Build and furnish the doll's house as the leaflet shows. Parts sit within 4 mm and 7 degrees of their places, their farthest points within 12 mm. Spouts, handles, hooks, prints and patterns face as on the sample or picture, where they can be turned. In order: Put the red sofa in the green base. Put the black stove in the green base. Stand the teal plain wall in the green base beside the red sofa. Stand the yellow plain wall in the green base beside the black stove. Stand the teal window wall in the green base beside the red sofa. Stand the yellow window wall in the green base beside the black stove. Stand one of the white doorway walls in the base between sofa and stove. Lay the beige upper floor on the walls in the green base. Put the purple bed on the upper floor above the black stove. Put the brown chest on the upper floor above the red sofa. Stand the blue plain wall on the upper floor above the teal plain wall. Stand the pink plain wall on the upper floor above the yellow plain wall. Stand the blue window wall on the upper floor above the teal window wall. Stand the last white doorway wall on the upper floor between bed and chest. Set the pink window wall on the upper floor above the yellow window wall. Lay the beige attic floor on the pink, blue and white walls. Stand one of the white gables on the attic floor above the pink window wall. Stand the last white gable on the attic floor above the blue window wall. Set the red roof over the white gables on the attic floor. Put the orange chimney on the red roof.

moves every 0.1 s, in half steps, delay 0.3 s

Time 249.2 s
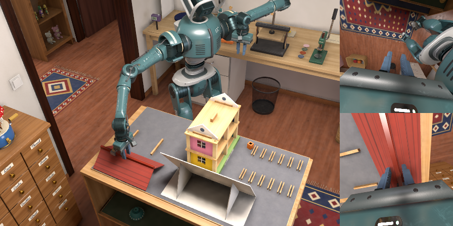C541 R422834554501600500450501413030e430753624 L586771686500600500415500553024e648715730

hold
R498500501500500500470
hold
hold
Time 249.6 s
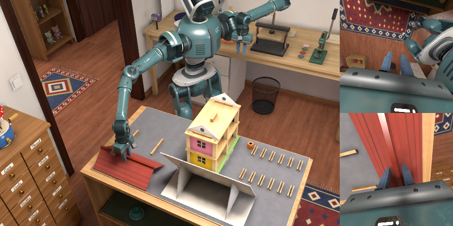C541 R422836554501600501450501413030e432754623 L586771686500600500415500553024e648715730

hold
hold
hold
R500494500 L500500500500498500500
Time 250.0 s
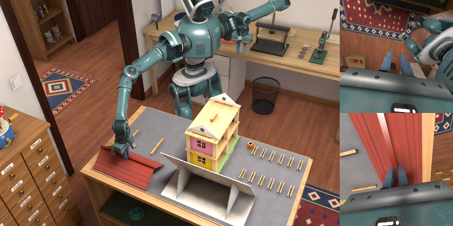C541 R422836554501600501451501413012e432754623 L586771686500600500415500553024e648715730

R500482500 L500500500500494500500
R503464500 L500500500500486500500
R507448502 L500500500500478500500
R518434507500502500500 L500500500500470500500
R534420515500506500500 L500500500500466500500
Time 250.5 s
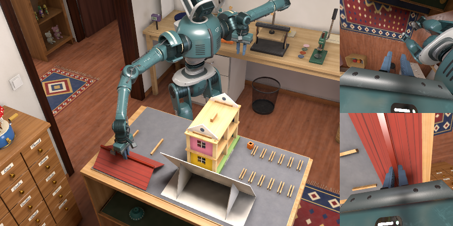C541 R422835554501600501450501413012e431754623 L586771686500600500414500551024e648715730

R547414520499512498500 L500500500500464500500
R554414525499518498500 L501502502500464500500
R556416525502522499500 L500502500500466500500
R557416527502528499500 L500500500500466500500e493486508
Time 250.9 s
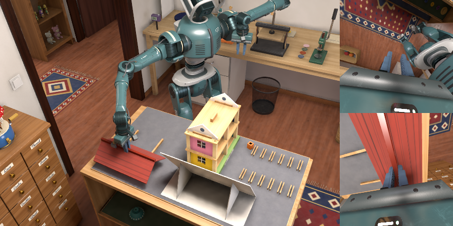C541 R426821556500600501449501414012e425750629 L586771686500600500405500532024e647714731

R557418527502532499500 L500500500497464500500
R557420527500534500500 L498500501497464500500
R559420526500534500500 L500500500500464500500
R559422526502534499500 L500500500500464500500
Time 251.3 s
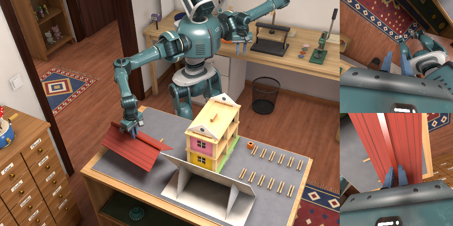C541 R437802561500600500435501424012e421749634 L586772686500600500400500506024e646712732

R559424526502534499500 L500500500500464500500
R562426526500536500500 L500500500500466500500
R565428524500536500500 L500500500500466500500
R570430523502534499500e521466482 L500500500500464500500
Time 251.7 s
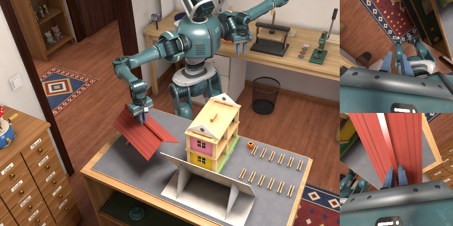C541 R449785567500600500417500444012e421747634 L586772686501600499402500478024e645710733

R571432522502534499500 L502502499500464500500
R574436519500536500500 L502500499500464500500
R579442516500536500500 L501500502500464500500e492486509
R582450514500536500500 L501500502500466500500
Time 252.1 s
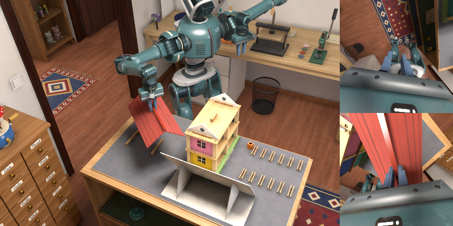C541 R463770572500600501405500468012e425742630 L586772686501600500412501453024e644708734

R587456510500536500500 L500500500500466500500
R592464506500534500500 L500500500500464500500
R596474501500534500500 L502500499500466500500
R598486497499536498500 L502502499500468500500
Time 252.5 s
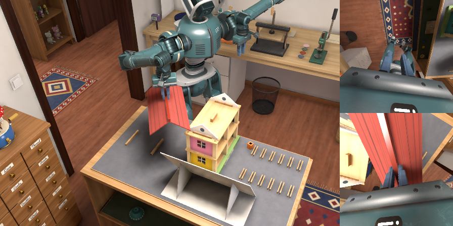C541 R480757576500600500400500495012e433734624 L586772686501600500428501431024e643706735

R597496493499536498500e568464477 L500500500500474500500
R597504490500534500500 L500500500500484500500
R599510489500530500500 L500500500500492500500
R600522488500524500500
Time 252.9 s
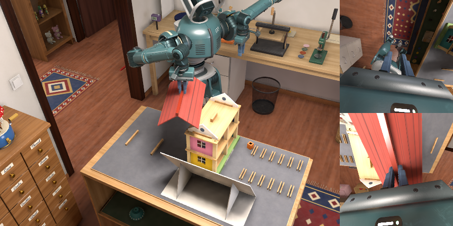C541 R501751577500600500402500522012e446726618 L587772686501600500448501415024e641704736

R590532488499518498500
R576542491499514498500
R552546493
R529544496500504500500
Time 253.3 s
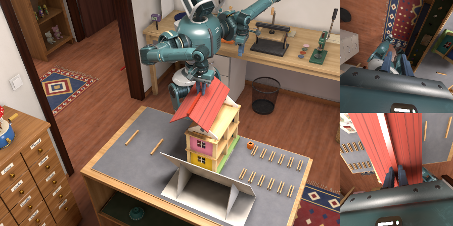C541 R523754574500600501410499543012e463721613 L587772686501600500455501411024e641703736

R512536499
R503528500
R500516500
R500506500
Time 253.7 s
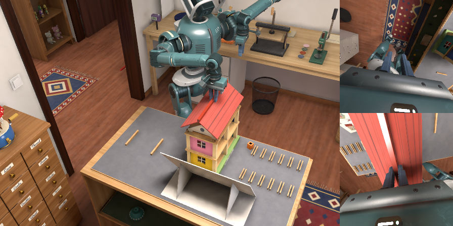C541 R536764572500600500413500550012e472723610 L587772686501600500455501411024e641704736

hold
hold
hold
hold
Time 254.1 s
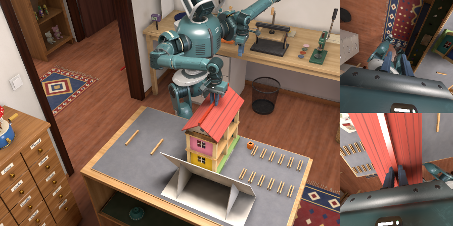C541 R536768572500600500413500550012e472725610 L587772686501600500455501411024e641704736

R500500500
R500504500
R498508501
R498508501
R498508501
R501508502
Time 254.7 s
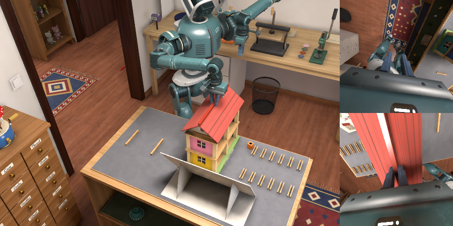C541 R536769572500600500413500550012e472725609 L587772686501600500455501411024e641704736

R500508500
R500508500500498500500
R498508501
R498508501
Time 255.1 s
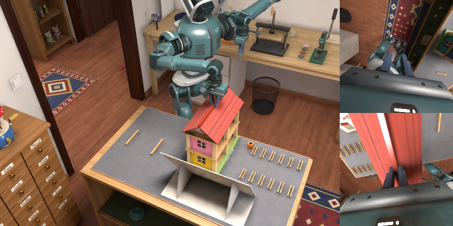C541 R536772573500600500413500550012e471726609 L587772686501600500455501411024e641704736

R500506500
R500504500
hold
R500504500
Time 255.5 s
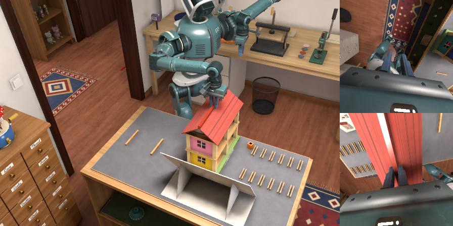C541 R536773573500600500413500550012e471727609 L587772686501600500455501411024e641704736

hold
hold
R500498500500500500500
hold
hold
hold
R500500500500500500513
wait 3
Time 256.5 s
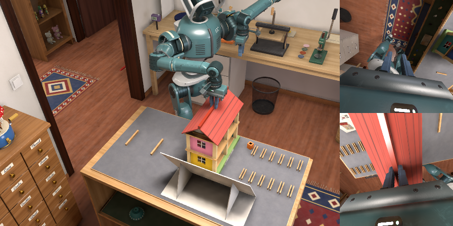C541 R536773572500600500413500550012e471727609 L587772686501600500455501411024e641704736

R500498500
R500490500
R501474502
R500454500
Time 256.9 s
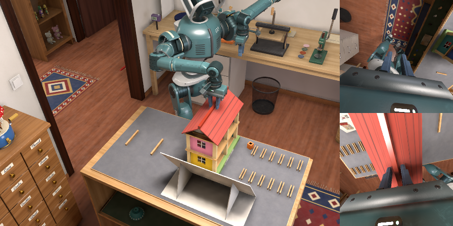C541 R536773572500600500413500550025e471727609 L587772686501600500455501411024e641704736

R496442505
R488448524
R476462545
R463482565
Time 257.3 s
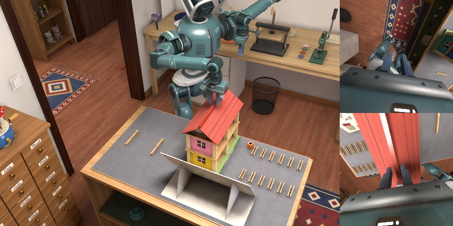C541 R536766573500600500413500550025e472725610 L587772686501600500455501411024e641704736

R455494581
R453502587
R453506587
R452506586e436508525
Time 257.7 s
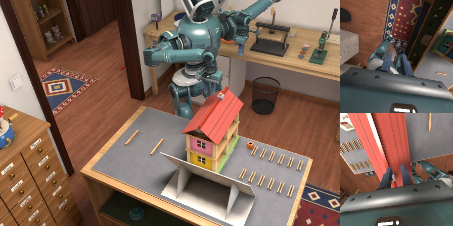C541 R530759584500600499413500550025e465722612 L587772686501600500455501411024e641704736

R452506586e440508527
R453506587e446512525
R453506585e449514525
R456506578
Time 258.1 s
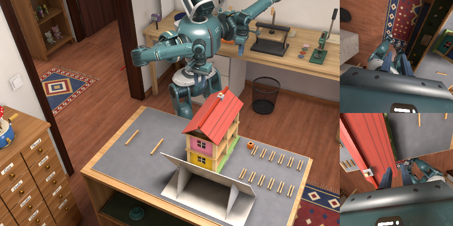C541 R519760602500600499413501550025e450724617 L587772686501600500455501411024e641704736

R465506566
R476504545
R486502525
R496500511503500500500
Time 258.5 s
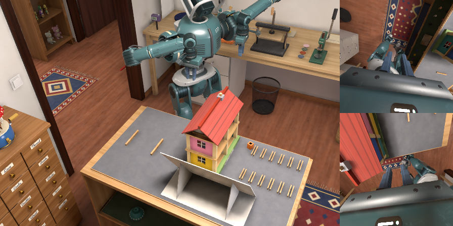C541 R509761620500600498413501550025e439727622 L586772686501600500455501411024e641704736

hold
hold
hold
B502502494
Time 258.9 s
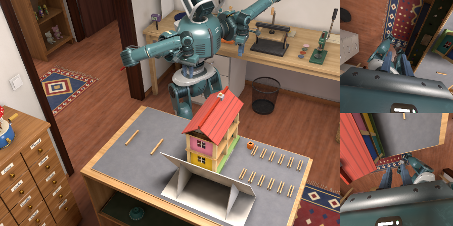C541 R507762624500600499413500550025e435729624 L587772686501600500455501411024e641704736

B506506483
B512511468
B517515455
B521518443
B524521435
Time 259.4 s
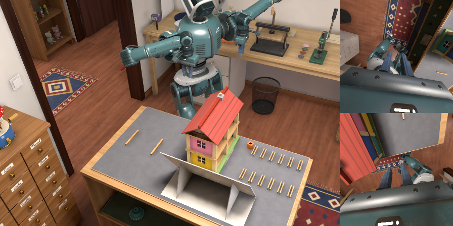C541 R506762625500600499414500552025e435729626 L587772684501600500453501412024e643704733

B526523430
B527524427
B527523428
B525521433
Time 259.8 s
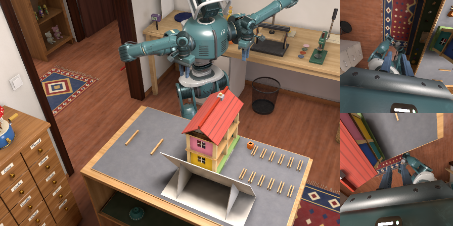C541 R501762625500600499424500565025e431729638 L591772671501600500439501421024e654704710

B522519440
B519516449
R498500501 B514513461
B509508475
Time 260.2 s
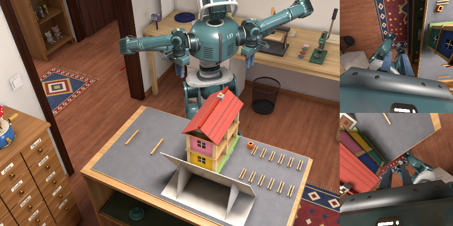C541 R496762627500600500440500580025e429729654 L593772652501600500424501436024e662704677

B504503489
hold
hold
hold
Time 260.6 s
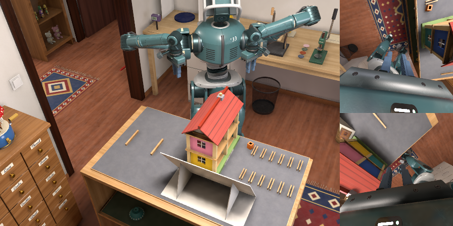C541 R492762628500600500450500587025e430729664 L592772641501600500416501446024e664704657

hold
hold
hold
L500506490500500500520
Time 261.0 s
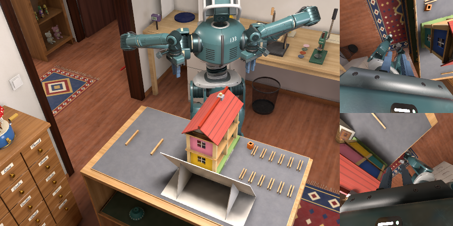C541 R491762628500600500450500587025e430729664 L591772641501600500416501446024e664704657

L499514476
L495528454500498500500
L494538432500494500500
L495546419500490500500
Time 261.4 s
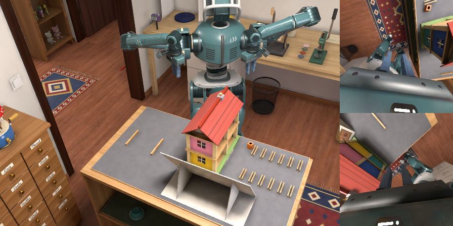C541 R492762628500600500450500587025e430729664 L591773640501600500416501446031e664704656

L494552412500488500500
L493554410498488501500e471520454
L493552410498488501500
L495552409498488501500
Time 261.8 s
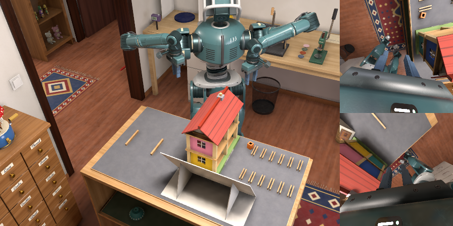C541 R492762628500600500450500587025e430729664 L590782625501600501419501441044e660707648

L495552409498488501500
L495554409498490501500
L494556412
L494566422500498500500
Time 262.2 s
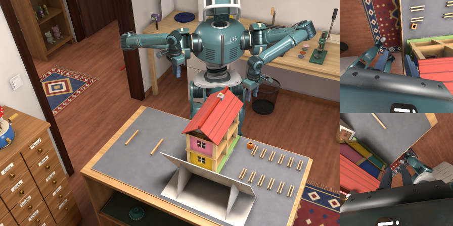C541 R492762628500600500450500587025e430729664 L589794605500600501424501435044e654713638

L495578434
L497590450
L499596461497500500500e469548471
L500600473e471552474
